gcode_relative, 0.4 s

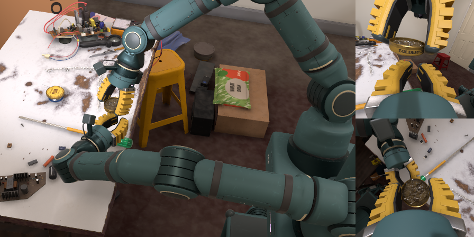R 635 -125 159, 27 34 -90, 79 -61 0, 51. L 617 -116 104, -41 -91 0, -91 41 0, 12. Camera 425 721 965, 2 -72 -70, -99 -13 10

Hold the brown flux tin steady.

T1 G91 G1 X-9.6 Y17.5 Z-9.7 A0.0 B-0.1 C6.7 S46.1
T2 G91 G1 X0.0 Y0.0 Z0.0 A0.0 B0.0 C0.0 S9.7
